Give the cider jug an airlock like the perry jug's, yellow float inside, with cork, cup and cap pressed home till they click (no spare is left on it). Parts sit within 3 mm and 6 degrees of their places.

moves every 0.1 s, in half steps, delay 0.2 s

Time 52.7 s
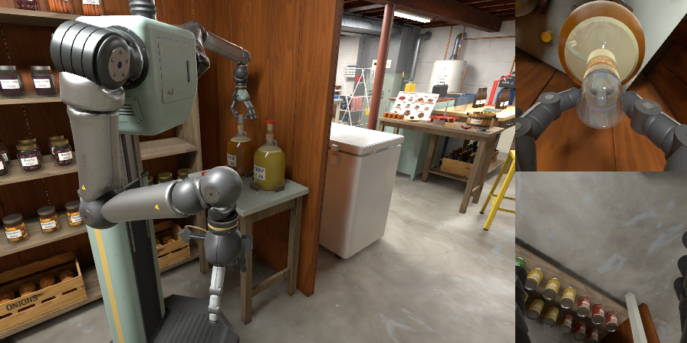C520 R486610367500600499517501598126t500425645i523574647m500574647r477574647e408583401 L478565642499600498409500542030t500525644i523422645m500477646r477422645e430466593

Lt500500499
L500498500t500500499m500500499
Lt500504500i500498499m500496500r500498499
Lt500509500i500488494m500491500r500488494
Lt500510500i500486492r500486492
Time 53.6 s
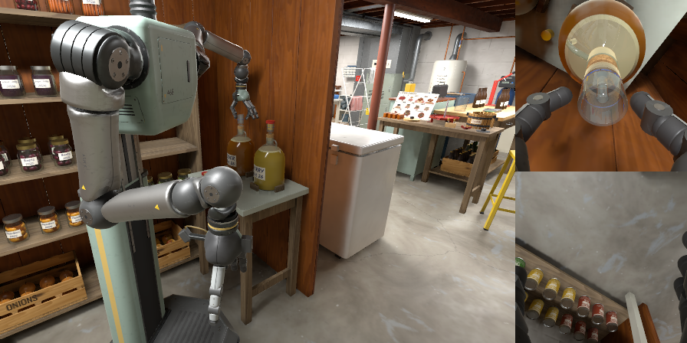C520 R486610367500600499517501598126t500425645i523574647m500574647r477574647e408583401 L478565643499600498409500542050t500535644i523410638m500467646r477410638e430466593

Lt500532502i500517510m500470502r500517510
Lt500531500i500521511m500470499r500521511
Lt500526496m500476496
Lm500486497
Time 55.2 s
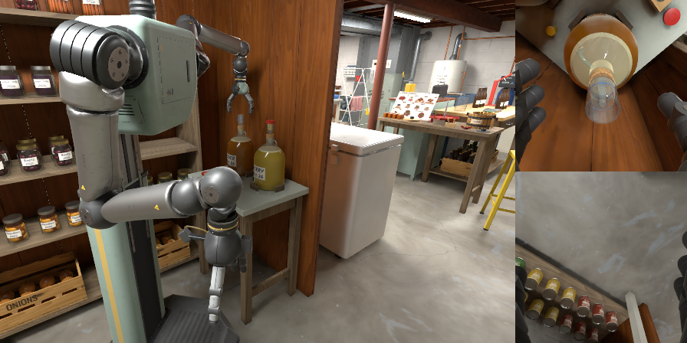C520 R486610367500600499517501598126t500425645i523574647m500574647r477574647e408582401 L478556634499600499401499516096t500559646i523444647m500445647r477444647e424461590

L531536479503464503500t500493499i500512500m500511500r500512500
L533536483502464501500t500492500i500512500m500512500r500512500
L535536490503464500500t500491500i500505500m500505500r500505500
L534536495503464500500t500490500i500505500m500505500r500505500
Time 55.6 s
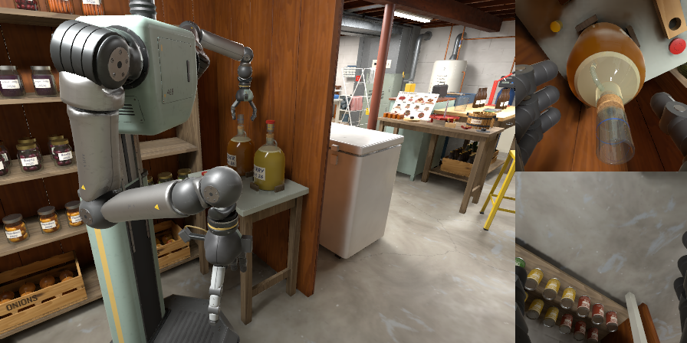C520 R486610367500600499517501598126t500425645i523574647m500574647r477574647e408582401 L485566628497600501401497485074t500551645i523460647m500459647r477460647e427468593

L534534495503464500500t500490500i500504500m500504500r500504500
L535534496503464500500t500490500
L535534499503464500500t500497500
L537534500503464500500t500485497i500509498m500509498r500509498
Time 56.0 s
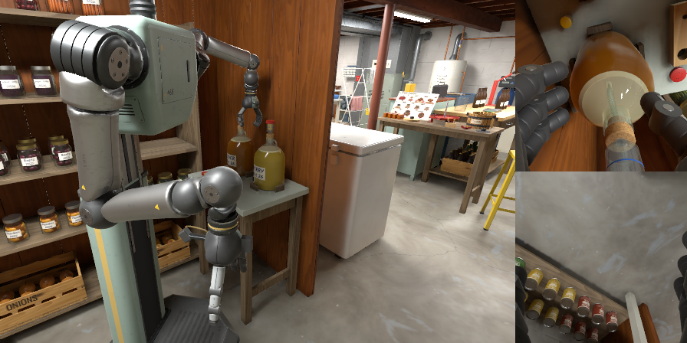C520 R486610367500600499517501598126t500425645i523574647m500574647r477574647e408582401 L492573627497600502408498462059t500542645i523465647m500465647r477465647e432473596

L536536502504464501500t500498500i500501500m500501500r500501500
L536538502503464503500t500496500i500501500m500501500r500501500
L534542500502464501500t500502501i500496501m500496501r500496501
L531544500503464500500
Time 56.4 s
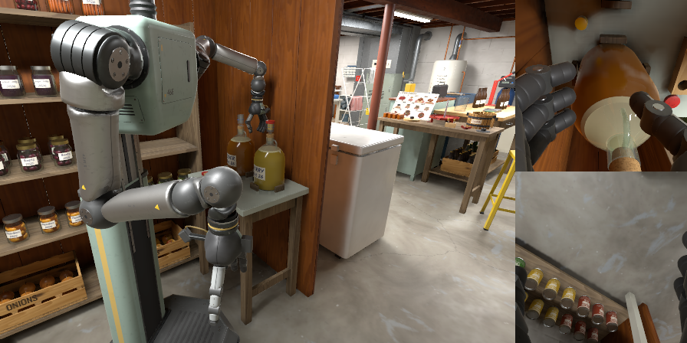C520 R486610367500600499517501598126t500425645i523574647m500574647r477574647e408582401 L501582627495600503424498435044t500533644i523471646m500471646r477471646e444482598

L523550501503466500500m500498500
L514558499503470500500
L508568499503482500500
L503576500
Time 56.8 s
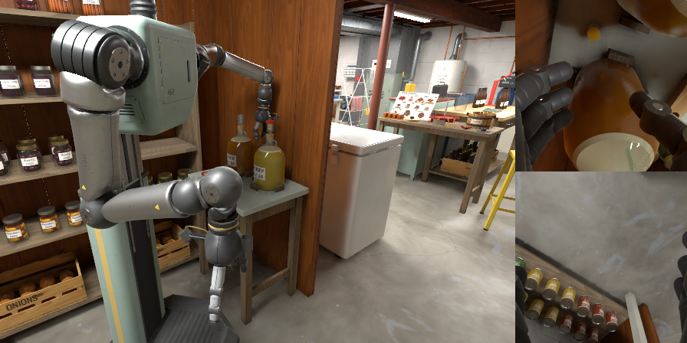C520 R486610367500600499517501598126t500425645i523574647m500574647r477574647e408582402 L507592628494600503441499419048t500534645i523468647m500468647r477468647e450488599

L504582501
L506588502
L506582502
L503572503
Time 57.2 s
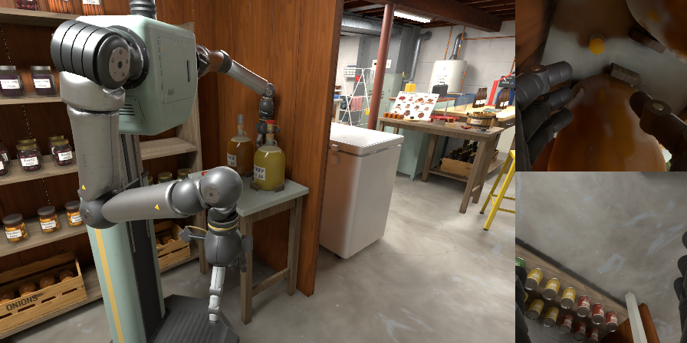C520 R486610367500600499517501598126t500425645i523574647m500574647r477574647e408582402 L509608628493600503448499415049t500534645i523468647m500468647r477468647e458495598

L502552501
L500534500
L498516499
hold
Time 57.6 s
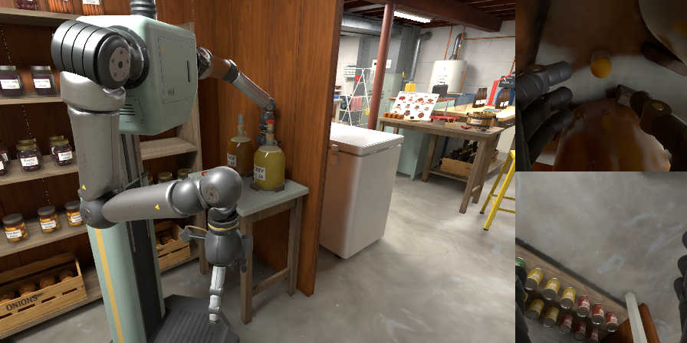C520 R486610367500600499517501598126t500425645i523574647m500574647r477574647e408582402 L510625629494600503447499415049t500534645i523468647m500468647r477468647e465504596

hold
hold
L498506499t500497500i500504500m500504500r500504500
L498516499t500493500i500507500m500507500r500507500
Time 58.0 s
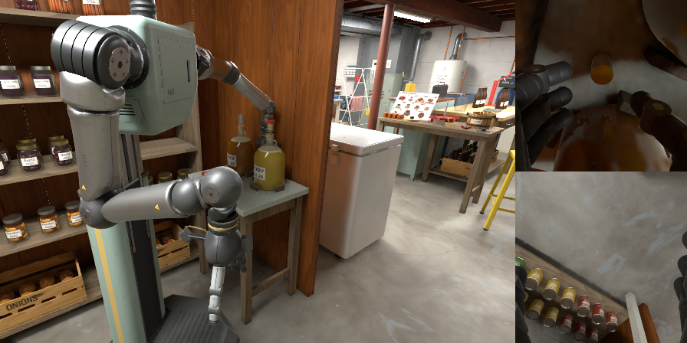C520 R486610367500600499517501598126t500425645i523574647m500574647r477574647e408582402 L510627629494600504447500415049t500534645i523468647m500468647r477468647e466506596

L497528497t500490500i500510500m500510500r500510500
L496534499t500488500i500511500m500511500r500512500
L497534497i500507500r500507500
L498528499t500496499i500502499m500502499r500502499
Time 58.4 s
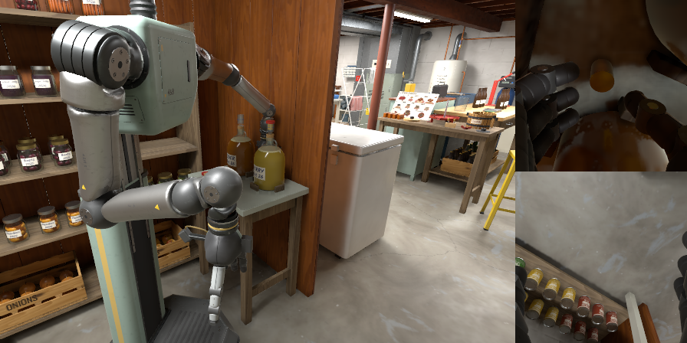C520 R486610367500600499517501598126t500425645i523574647m500574647r477574647e408582402 L510632629494600504447500415035t500528645i523475647m500475647r477475647e467508595

L500520497t500499500i500501500m500501500r500501500
L498510499t500497500i500504500m500504500r500504500
Lt500499500i500501500m500501500r500501500
L497498500t500495498i500502499m500502499r500502499
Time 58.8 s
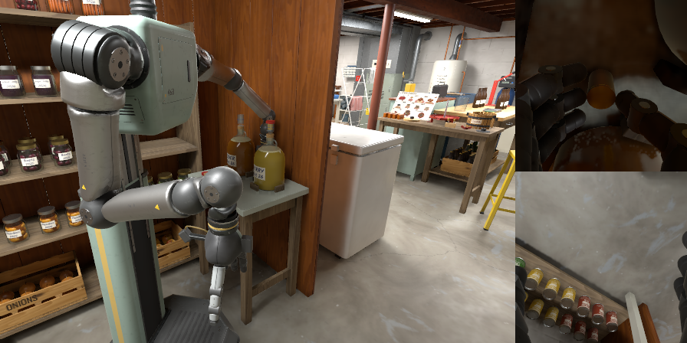C520 R486610367500600499517501598126t500425645i523574647m500574647r477574647e408582402 L510638629494600503447500415024t500522645i523480646m500480646r477480646e470513593

Lt500492498i500503499m500504499r500503499
L498498499t500492498
Lm500506498
Li500502500m500508498r500502500
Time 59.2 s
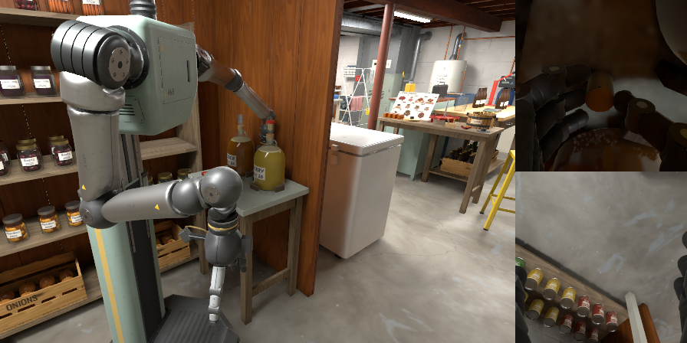C520 R486610367500600499517501598126t500425645i523574647m500574647r477574647e408582402 L510638629494600504447500415021t500519644i523483646m500480647r477483646e470514593

Li500502500r500502500
Lm500509498
L498494499t500494499
L498478499i500501500
L498456499
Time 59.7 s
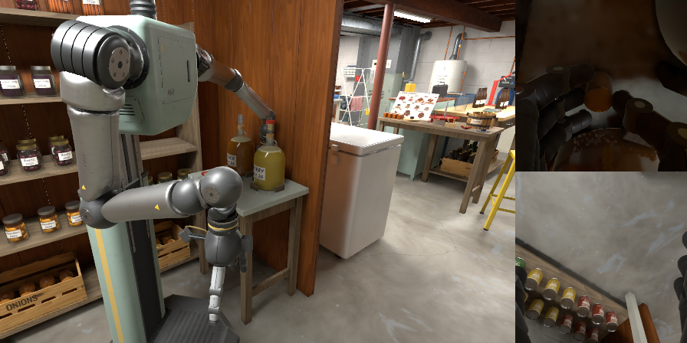C520 R486610367500600499517501598126t500425645i523574647m500574647r477574647e408582402 L510638629494600504447500415020t500518644i523486646m500480647r477486646e470514593

L497428497t500493498i500502500m500510497r500502500
L496408499
L496396499t500495498i500501500m500508498r500501500
L496390499t500496499i500499500m500507498r500499500
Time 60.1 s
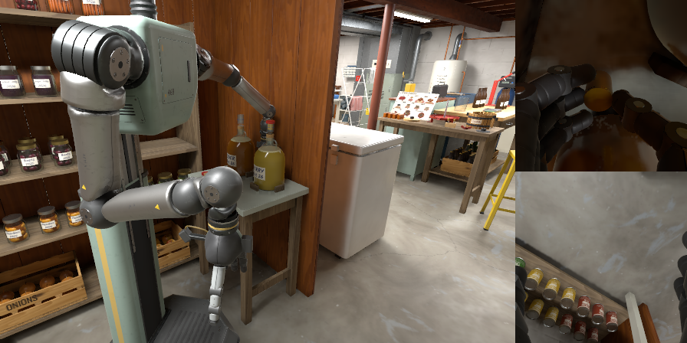C520 R486610367500600499517501598126t500425645i523574647m500574647r477574647e408582402 L510629629494600504447500415020t500517645i523487646m500480647r477487646e467507595

L494394500t500498499i500498500
L490400499m500506498r500498500e462464507
L480400499499504502500t500499500i500498501
L469396502500506500500t500497499m500508498
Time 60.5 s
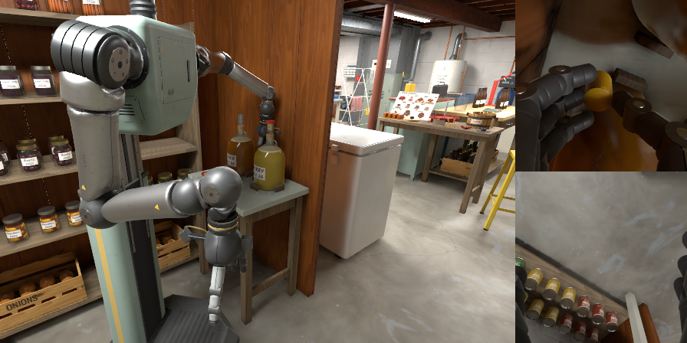C520 R486610367500600499517501598126t500425645i523574647m500574647r477574647e408582402 L509604629494600504447500415020t500518645i523486646m500480647r477487646e455493598

L459396505500506500500t500494498i500501500m500509498r500501500
L458398503e458440493
L459398505499504502500e468422485
L458398509499506502500m500507498e474412478
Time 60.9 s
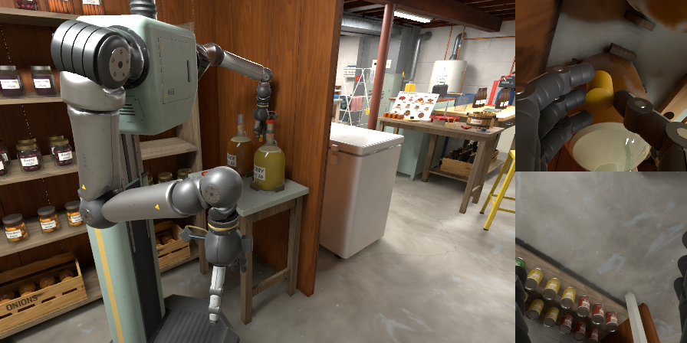C520 R486610367500600499517501598126t500425645i523574647m500574647r477574647e408582402 L504585630494600504445500417020t500519645i523485646m500481647r477486646e446485599

L458400512500508500500t500496499e476404469
L456402515500506500500i500499500m500506498r500499500e484400460
L448408521500506500500t500497499e484414460
L441422526e480440467
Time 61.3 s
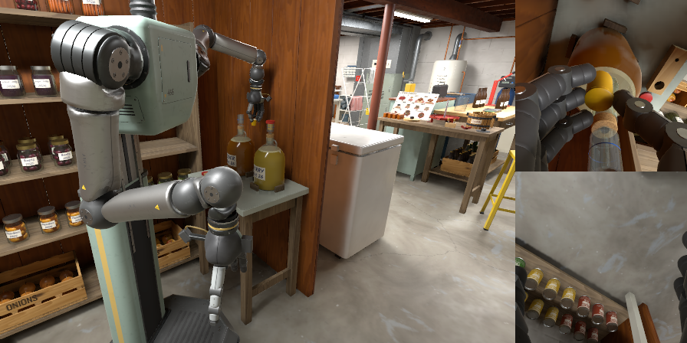C520 R486610367500600499517501598126t500425645i523574647m500574647r477574647e408582401 L495563632494600504441500419020t500518645i523486646m500480647r477487646e439466594

L437454530498504499500t500497499
L437484533t500496499m500507498
L448506527499502502500t500495498i500501500m500508498
L463514518r500501500
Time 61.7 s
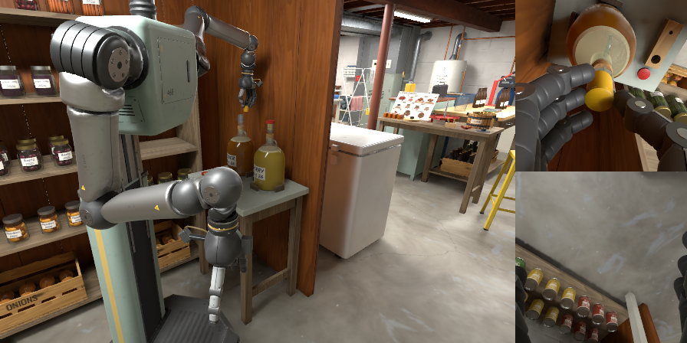C520 R486610367500600499517501598126t500425645i523574647m500574647r477574647e408583401 L484547638495600504438500422020t500519645i523486646m500480647r477486646e434452587

L481510507500502500500
hold
hold
hold
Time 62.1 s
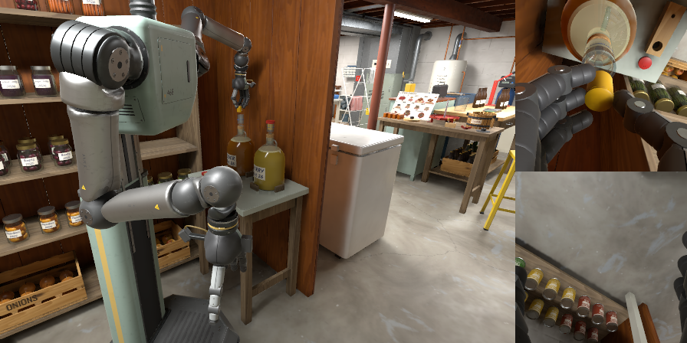C520 R486610367500600499517501598126t500425645i523574647m500574647r477574647e408583401 L476549642494600504437499423020t500518645i523486646m500480647r477487646e431452587

L501504496501500498500
L505508494502500494500t500496499m500507498r500499500
L505510494502500494500
L504508495
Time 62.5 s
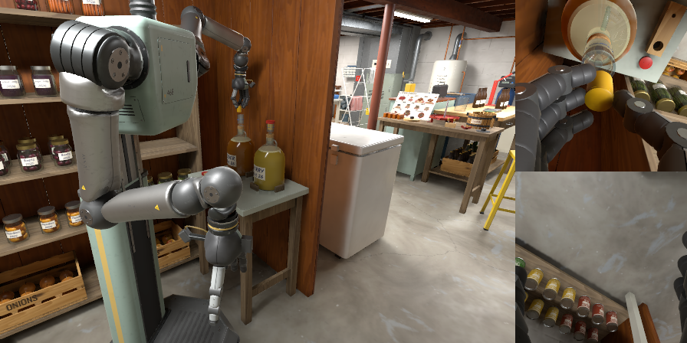C520 R486610367500600499517501598126t500425645i523574647m500574647r477574647e408583401 L476549642495600504436500423020t500518645i523486646m500480647r477487646e430453587

L503512497501500498500m500508497
L500514497
L497516497
L497516497
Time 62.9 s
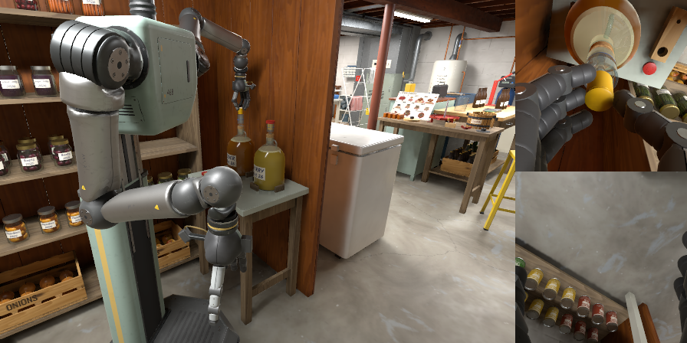C520 R486610367500600499517501598126t500425645i523574647m500574647r477574647e408583401 L477552642498600505437503423020t500518645i523487646m500480647r477486646e429454587

L498514499
L498510499t500495498r500501500
L498504499
L498502499
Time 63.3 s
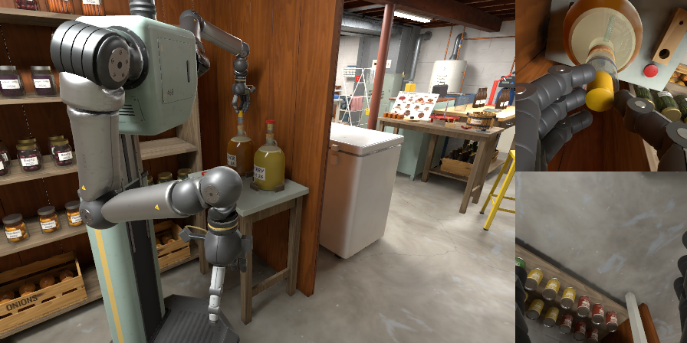C520 R486610367500600499517501598126t500425645i523574647m500574647r477574647e408583401 L477556641498600505437503423020t500519645i523487646m500481647r477486646e428456588

Lt500494498
Lm500508498
hold
hold
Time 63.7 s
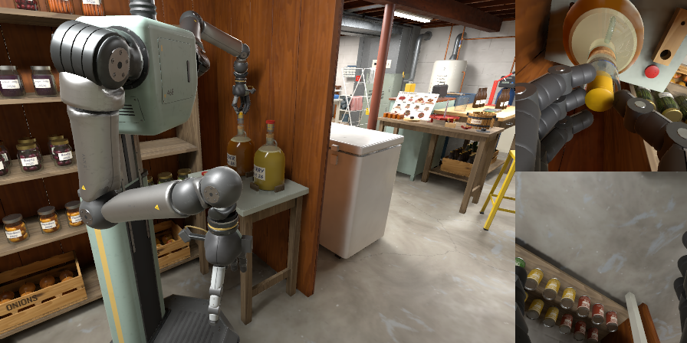C520 R486610367500600499517501598126t500425645i523574647m500574647r477574647e408583401 L477557642498600505437503423020t500518645i523487646m500481647r477487646e429457588

Lt500497499m500504499
L498498496t500501500m500501500
Li500499500m500499500r500499500
Lt500501500
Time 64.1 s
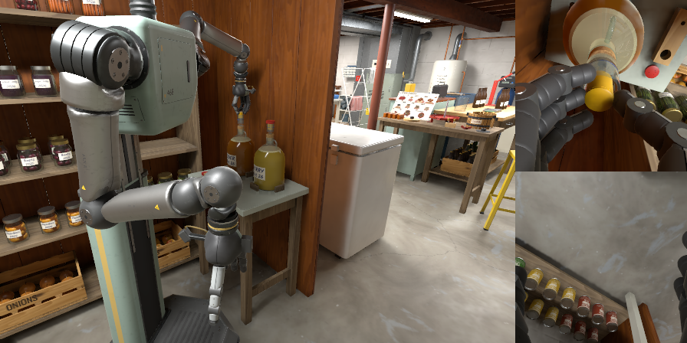C520 R486610367500600499517501598126t500425645i523574647m500574647r477574647e408583401 L477557642498600505437503423020t500518645i523487646m500480647r477487646e429456588

Lt500501500i500498500m500499500r500498500
Lt500502500i500498500m500499499r500498500
Lt500506500i500494500m500495499r500494500
Lt500508500i500489501m500493500r500489501
Lm500495500
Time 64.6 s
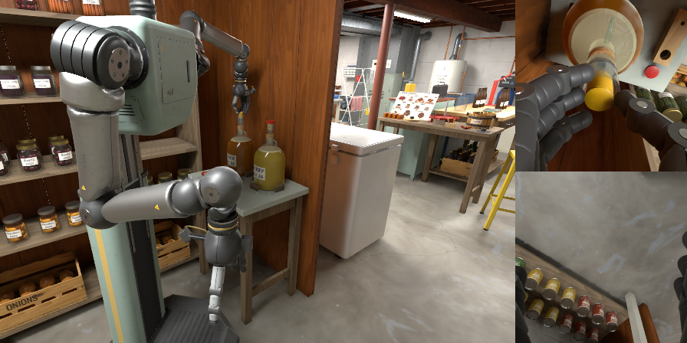C520 R486610367500600499517501598126t500425645i523574647m500574647r477574647e408583401 L477557641498600506437503423024t500520645i523485646m500479647r477485646e428456588

Lm500498500r500493501
Lr500496500
hold
Li500499500
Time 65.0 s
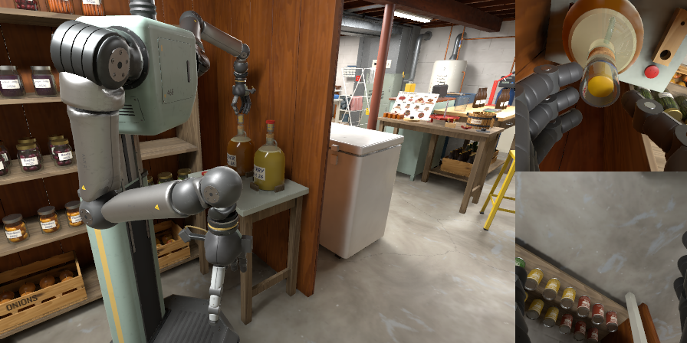C520 R486610367500600499517501598126t500425645i523574647m500574647r477574647e408583401 L477557641498600505437503423036t500527645i523475647m500473647r477475647e429456588

hold
hold
hold
hold
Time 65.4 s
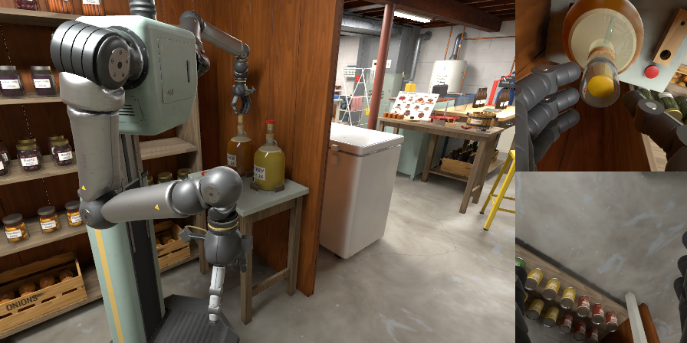C520 R486610367500600499517501598126t500425645i523574647m500574647r477574647e408583401 L477557641498600505437503423037t500528645i523474647m500473647r477474646e429456588

hold
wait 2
Lt500501500i500497500m500499500r500498501
Lt500511503i500483503m500490502r500482503
Lt500528505i500460501m500473504r500455500
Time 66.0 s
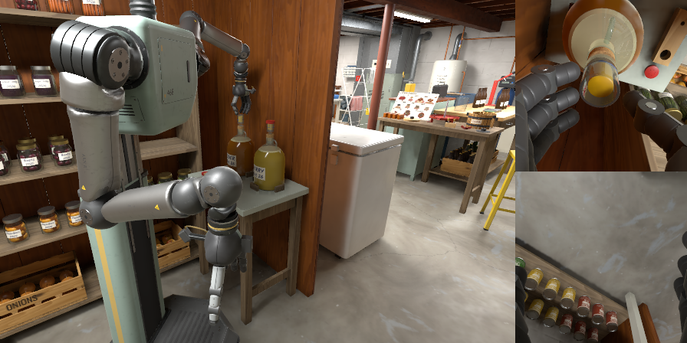C520 R486610367500600499517501598126t500425645i523574647m500574647r477574647e408583401 L477557641498600505437503423037t500528645i523473647m500473647r477473646e429456588

Lt500540502i500444493m500460501r500440491
Lt500537498i500442481m500462497r500448485
Lt500525495i500465485r500464482
Lt500515496i500482489
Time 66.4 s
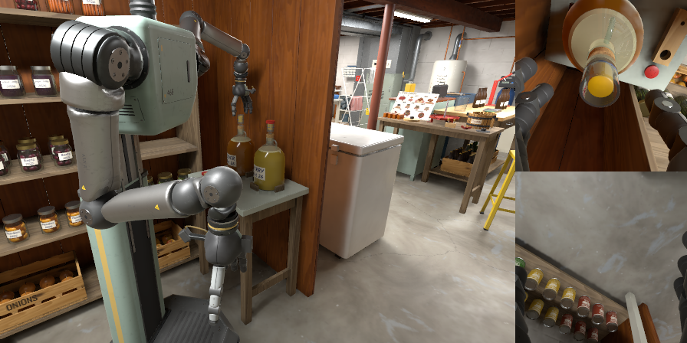C520 R486610367500600499517501598126t500425645i523574647m500574647r477574647e408583401 L477557641498600505437503423095t500555650i523429647m500443651r477425646e429456588

Lt500508497i500491494r500489492
Li500493495
L497494497t500499499i500495496m500503500
L496484499t500495499m500507500
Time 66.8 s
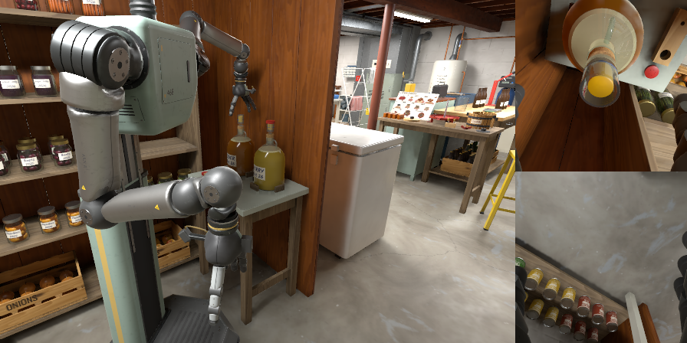C520 R486610367500600499517501598126t500425645i523574647m500574647r477574647e408583401 L477557641498600505437503423126t500574646i523401632m500426647r477399631e429456588

L486482501t500491500m500509500
L466492503t500490500m500510500
L445508506498500499500t500490500m500510500
L424526506t500492500m500511500
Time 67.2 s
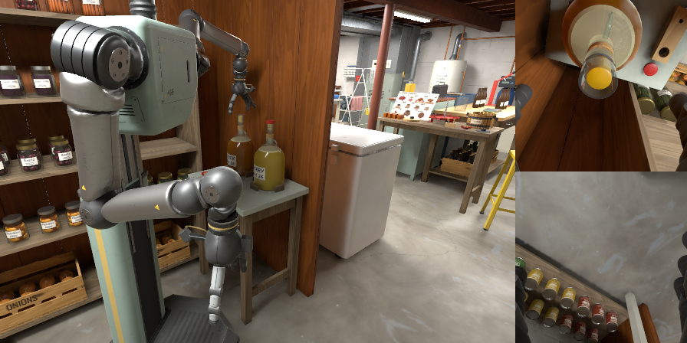C520 R486610367500600499517501598126t500425645i523574647m500574647r477574647e408583401 L474555642498600506437503423113t500567645i523399631m500436647r477398629e426455587

L410540504498500499500t500493500m500511500
L409552499498500499500t500494500m500511500
L410560494498500499500t500494500m500511500
L418568488498500499500t500493499m500510500
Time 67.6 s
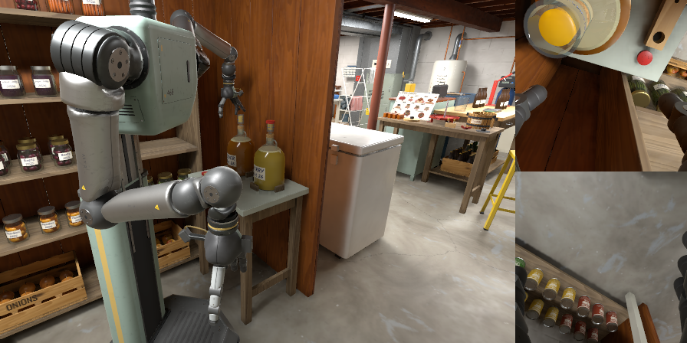C520 R486610367500600499517501598126t500425645i523574647m500574647r477574647e408583401 L459562643498600504437502423094t500559646i523399631m500447647r477398629e419456586

L426574484498500499500t500492499m500505500
L435580481t500492499m500504500
L443586477498500499500t500491500
L453590475t500502500m500503500
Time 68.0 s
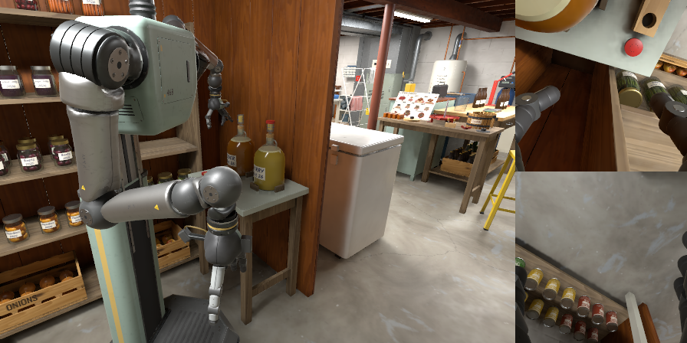C520 R486610367500600499517501598126t500425645i523574647m500574647r477574647e408583401 L441578641499600503437502423077t500551645i523399631m500457647r477398629e410461585

L460594476498500499500t500498500i500500499m500509499r500502502
L465598476t500501500i500498498m500501500r500500499
L473598477t500496500
L480600477500500500500t500495500m500496500
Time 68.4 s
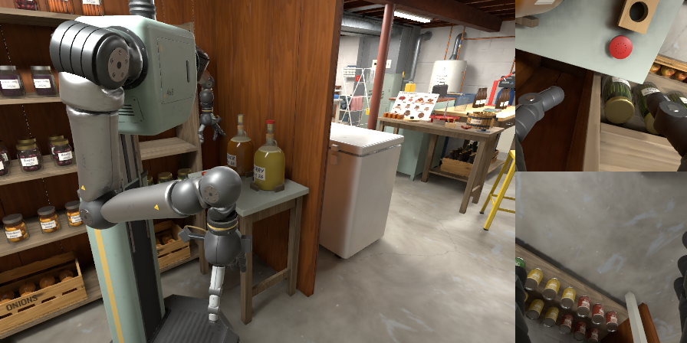C520 R486610367500600499517501598126t500425645i523574647m500574647r477574647e408583401 L430601636500600501437501423067t500548645i523401633m500463646r477398630e405474588

L483600477498500499500
L488592480t500499500m500501500
L493580484500500500500t500497500i500499499m500508500r500498498
L495558488t500498500i500496496m500499500r500496496
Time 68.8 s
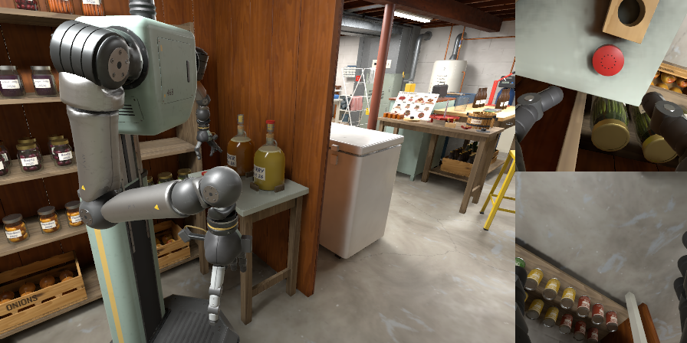C520 R486610367500600499517501598126t500425645i523574647m500574647r477574647e408583401 L426621632501600500437500423067t500545645i523400632m500459647r477402633e406485591

L497534492500500500500m500498500r500496496
L498514496i500496496r500496496
Li500497498
hold
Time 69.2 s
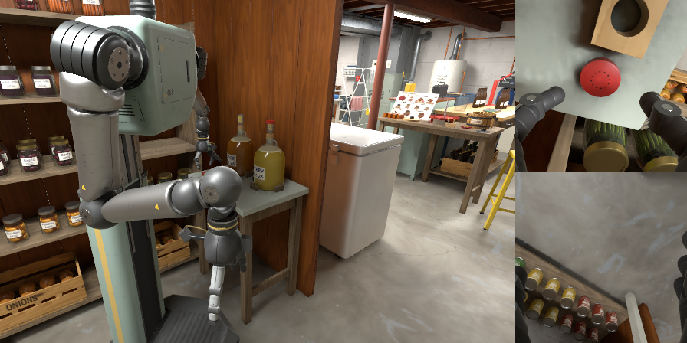C520 R486610367500600499517501598126t500425645i523574647m500574647r477574647e408583401 L426632630501600500436500423065t500543645i523401632m500460647r477402633e408496592

Li500496497
L498500499t500497500i500498498m500503500r500495495
L498508499t500495500m500505500
L499518502e490530494
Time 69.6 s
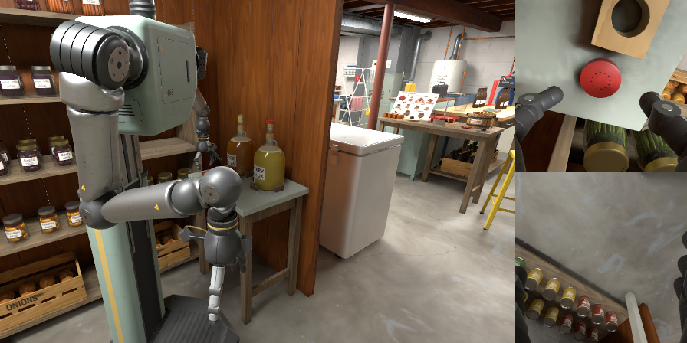C520 R486610367500600499517501598126t500425645i523574647m500574647r477574647e408583401 L426632630500600500436500423065t500543645i523397629m500460647r477403634e408496592

L500528503t500495500m500505500e473556485
L499534502t500495500m500505500e470566480
L498532499t500495500m500505500e479560482
L500524497t500495500m500505500e486546485
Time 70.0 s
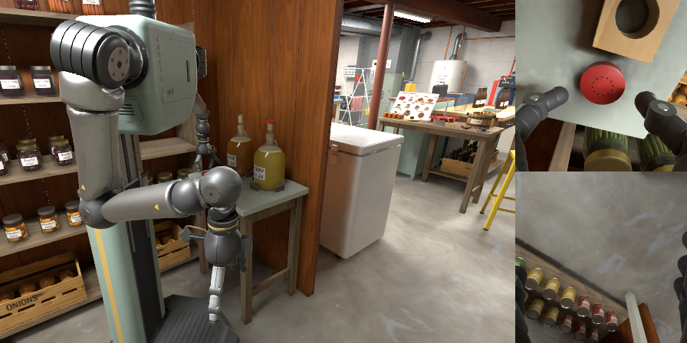C520 R486610367500600499517501598126t500425645i523574647m500574647r477574647e408582401 L425637630501600500437500423055t500538645i523400631m500465647r477402633e405502591

L500516497t500495500m500505500e494534492
L501508498t500495500m500505500e497518495
L500502497t500495500m500505500
Lt500494500
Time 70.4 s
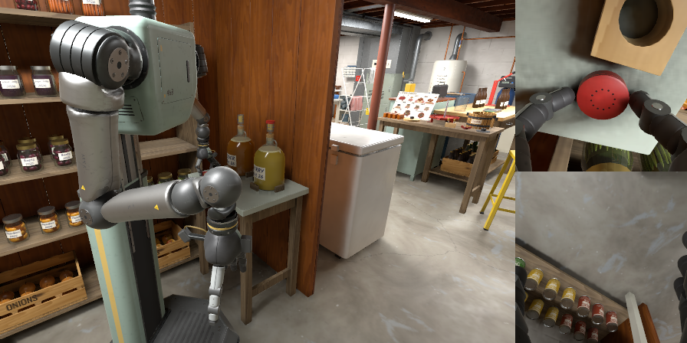C520 R486610367500600499517501598126t500425645i523574647m500574647r477574647e408583401 L425642630500600500437500423045t500533645i523400631m500470646r477402633e402513588

Lm500505500
Lt500497499m500504499
Lt500494498i500500499m500510497r500497498
Lt500490497i500503503m500516496r500501501
L498494499t500485496i500506505m500522494r500504503
L500474500t500485496i500506505m500522494r500507505
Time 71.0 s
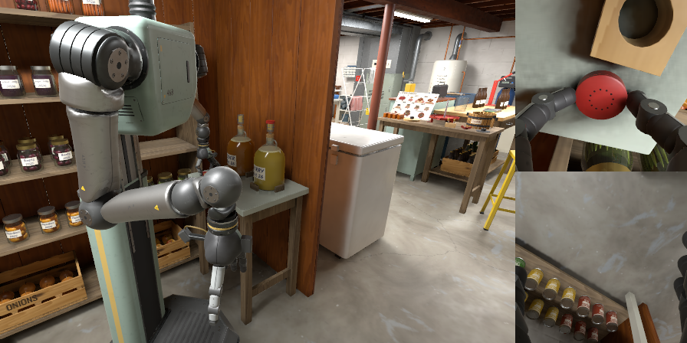C520 R486610367500600499517501598126t500425645i523574647m500574647r477574647e408583401 L425642630500600500437500423041t500530645i523400632m500472646r477402633e401513588

L500448500t500484496i500506504m500522493r500507505
L499420502i500505504r500507504
L502400504i500504503r500507504
L506390508i500505503r500507504
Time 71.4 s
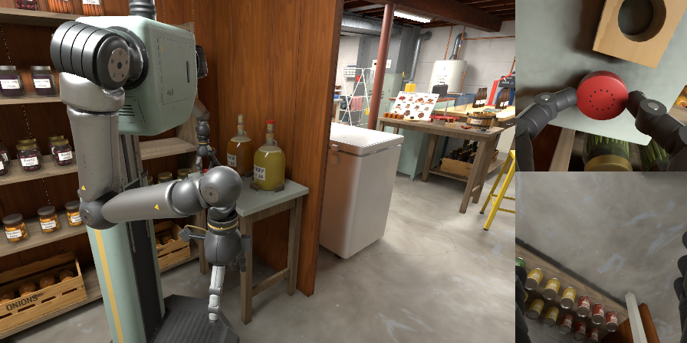C520 R486610367500600499517501598126t500425645i523574647m500574647r477574647e408583401 L425635631500600500437500423038t500530645i523408638m500473646r477408638e398505587

L511388512i500503502r500507504
L517390514i500501500r500507504
L521392518i500502501r500506503
L527394518
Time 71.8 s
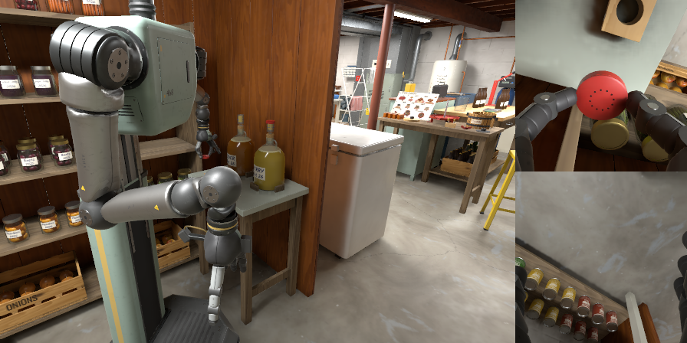C520 R486610367500600499517501598126t500425645i523574647m500574647r477574647e408583401 L427615632500600500437500423038t500529645i523413641m500473646r477415642e395493586

L531396519i500504502
L536398520
L544400519
L550404519i500503501r500502500
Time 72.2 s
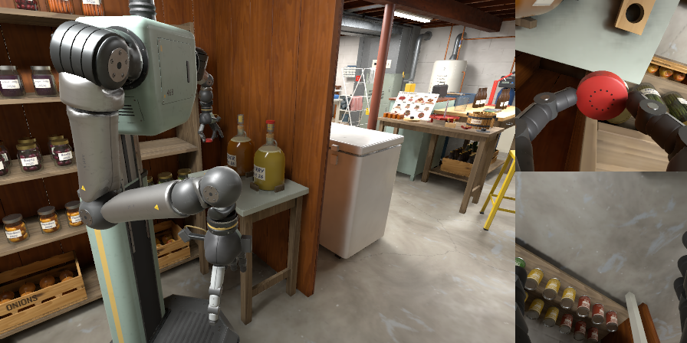C520 R486610367500600499517501598126t500425645i523574647m500574647r477574647e408583401 L433592637501600500437500423038t500529645i523415642m500473646r477421645e396479584

L555406518
L561412518i500503501
L569418515i500503501e558458513
L578424514e566456512
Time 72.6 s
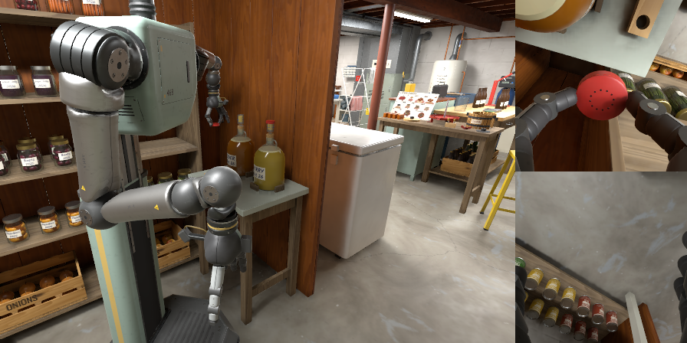C520 R486610367500600499517501598126t500425645i523574647m500574647r477574647e408583401 L443570641501600500437501423038t500529645i523419644m500473646r477423645e403470585

L584436509e575458511
L585454505e573472513
L580474502
L561492500500500500500
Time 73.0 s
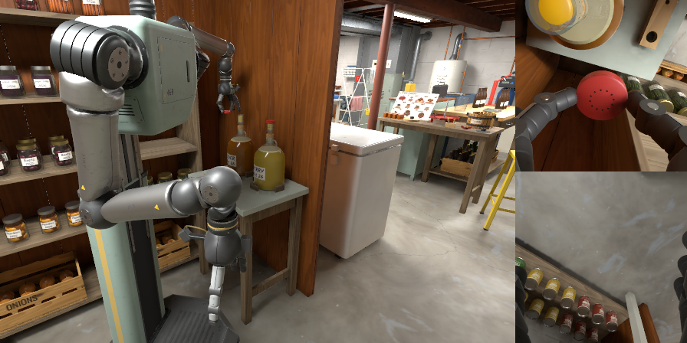C520 R486610367500600499517501598126t500425645i523574647m500574647r477574647e408583401 L463553644501600500437500423038t500529645i523422645m500473646r477423645e420459588

L537500497e532498506
L514500496
hold
hold
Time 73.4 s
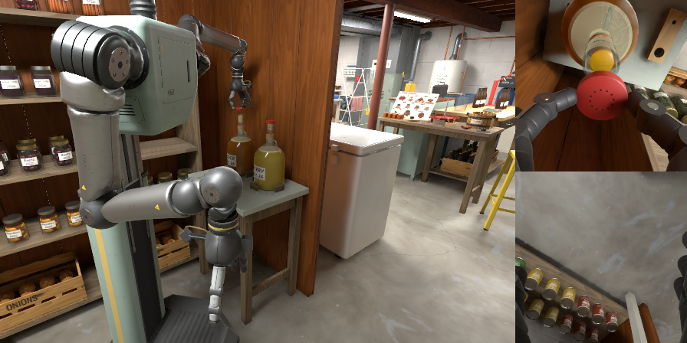C520 R486610367500600499517501598126t500425645i523574647m500574647r477574647e408583401 L474552644500600499437500423038t500529645i523422645m500473646r477423645e427459589

hold
hold
L505508494
L512516489t500474490i500497499m500538483r500496499
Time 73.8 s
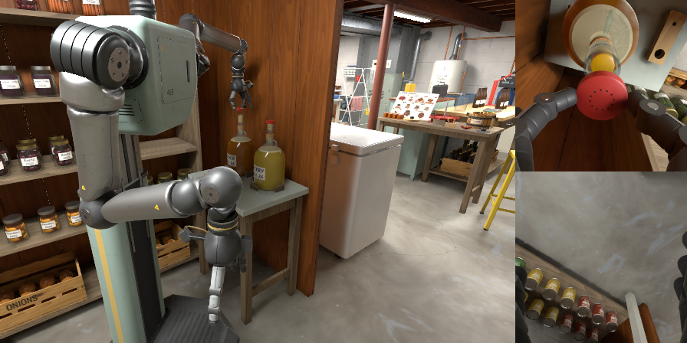C520 R486610367500600499517501598126t500425645i523574647m500574647r477574647e408583401 L475552644500600500437500423038t500529645i523422645m500473646r477423645e427459589

L512520489t500461480m500553465
L508520491t500457477i500499500m500557459r500498500
L504518493i500501501m500557458r500501501
L500518497i500502501m500558458r500503501
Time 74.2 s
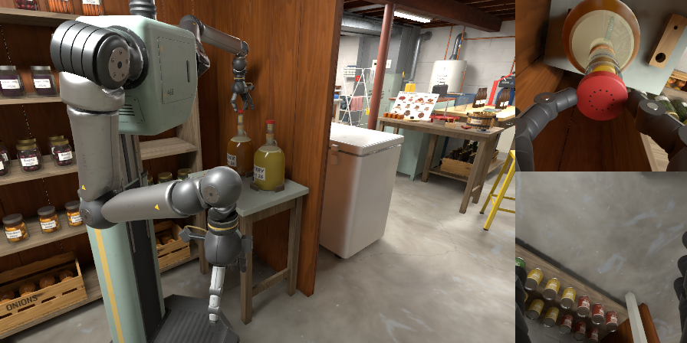C520 R486610367500600499517501598126t500425645i523574647m500574647r477574647e408583401 L477555643500600500437500423037t500528644i523420644m500474646r477420644e428461590

L498522499i500502501
L498528499
L500534500
L502540501
